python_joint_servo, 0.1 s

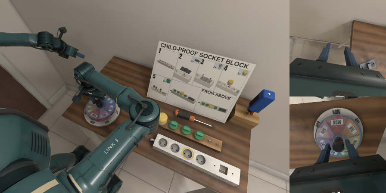R joints 85 6 -93 95 -95 87 -111, 381 59 78, 0 -1 -100, -36 93 0, 46. L joints 103 72 -113 112 -122 57 60, 523 363 125, 58 9 -81, 15 -99 0, 42. Torso joints 379. Base. Camera 202 -364 692, 45 35 -82, 60 -80 -1
right.servo_j([1.481, 0.097, -1.626, 1.654, -1.661, 1.521, -1.944])
right.gripper.move(0.046)
left.servo_j([1.796, 1.252, -1.967, 1.959, -2.123, 1.001, 1.052])
left.gripper.move(0.042)
torso.move(0.379)
base.move(0.000, 0.000, 0.000)

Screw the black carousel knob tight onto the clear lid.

right.servo_j([1.493, 0.099, -1.638, 1.659, -1.654, 1.506, -2.404])
